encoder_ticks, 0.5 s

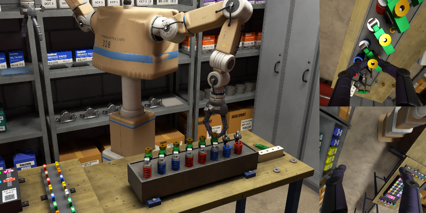R joints -12 146 32 110 -72 53 52, 311 -354 1334, 0 0 -100, 0 100 0, 126, tips 0 -74 146, 0 74 147. L joints 18 117 -85 126 -23 -8 -172, 67 538 996, 0 0 -100, 3 -100 0, 19, tips 0 18 146, 0 -17 146. Torso joints 673. Base. Camera 1167 1137 1582, -73 -59 -35, -63 78 0
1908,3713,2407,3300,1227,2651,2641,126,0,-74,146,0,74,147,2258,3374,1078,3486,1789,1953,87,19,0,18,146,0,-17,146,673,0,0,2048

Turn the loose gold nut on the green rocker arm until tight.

1908,3713,2407,3301,1227,2651,2640,126,0,-74,146,0,74,147,2225,3377,1092,3487,1811,1957,85,4,0,9,143,0,-3,141,673,0,0,2048
